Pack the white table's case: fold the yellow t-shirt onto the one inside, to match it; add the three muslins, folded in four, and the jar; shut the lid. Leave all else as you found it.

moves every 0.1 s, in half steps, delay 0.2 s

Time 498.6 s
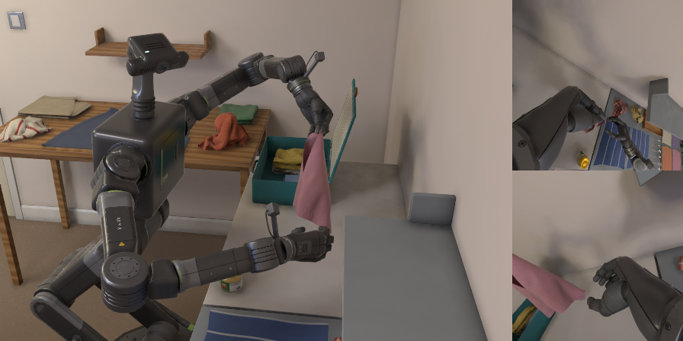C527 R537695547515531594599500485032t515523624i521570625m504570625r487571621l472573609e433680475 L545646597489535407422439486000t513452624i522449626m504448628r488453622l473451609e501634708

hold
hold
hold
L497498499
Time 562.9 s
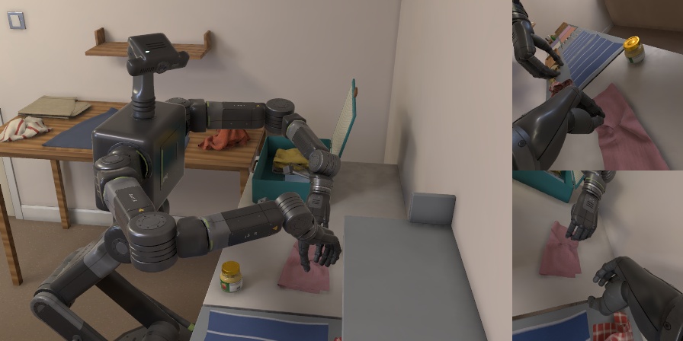C527 R536706526500600501570499572028t515525624i521568625m504569625r487569622l473571609e449657478 L538720577500600501531499595000t514456624i522447626m504452625r488450622l472448609e520662670

L498452501t501493497i499506498m500501500e500472500
L499456503t501500500i500503499m500499501e500476500
L497472503e500488500
Lt500500499i500503499
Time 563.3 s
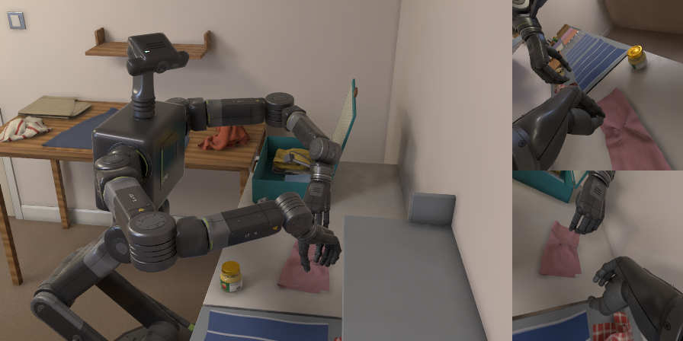C527 R536706526500600501570499572028t515525624i521568625m504569625r487569622l473571609e449657478 L538711577500600501530499595000t514455623i522447626m503451625r488449622l472447609e520657670

hold
L498498501
hold
L499514503t500500499i500501500m500498501r500498500l500498500
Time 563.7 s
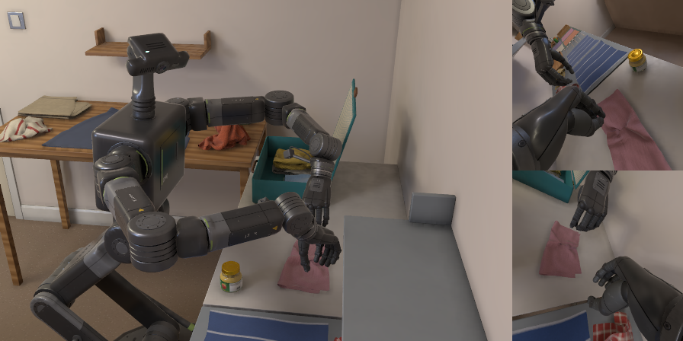C527 R536706526500600501570499572028t515525624i521568625m504569625r487569622l473571609e449657478 L538709577500600501530499595000t514456623i522448626m504451625r488449622l472447609e520655671

L502542506t500508501i501492501m499491501r500491500l499493501
L503566507500498500500t500516501i500485501m499486501r500488500l500487500
L505570507t500518501i500485500m500487499r500485500l500486500e499534498
L505564507499496498500t500512500i499487499m501489499r500491500
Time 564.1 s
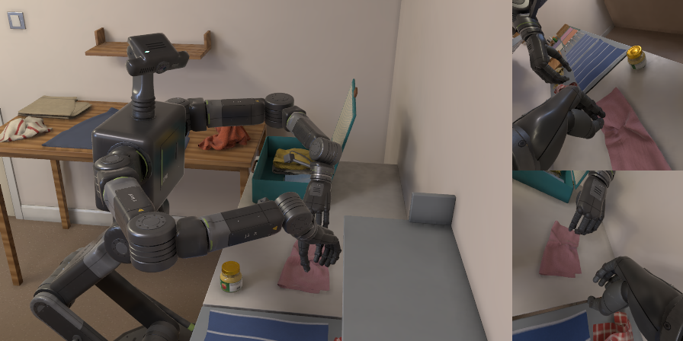C527 R536706526500600501570499572028t515525624i521568625m504569625r487569622l473571609e449657478 L539714577500600501530499595001t514461623i523445627m503445626r488444622l472443610e520657670

L502556506t500505500i499495498m501494500r500494500l501494500
L500550504
L500546504500498500500
L501540502t501499501
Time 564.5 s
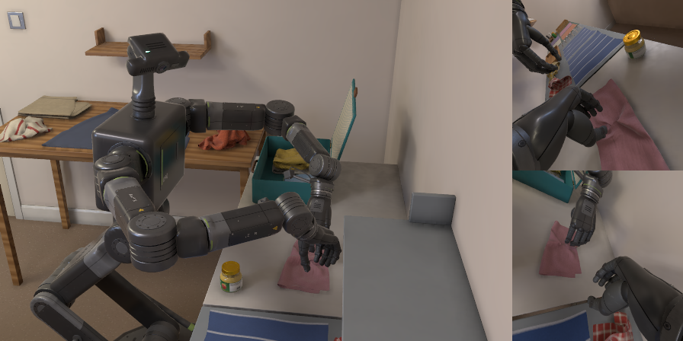C527 R536706526500600501570499572028t515525624i521568625m504569625r487569622l473571609e449657478 L540727578500600501528499596029t514476624i522431626m504432625r488432622l473430609e520664670

L501534502
L499528503
L499524503
L497522503e499508496
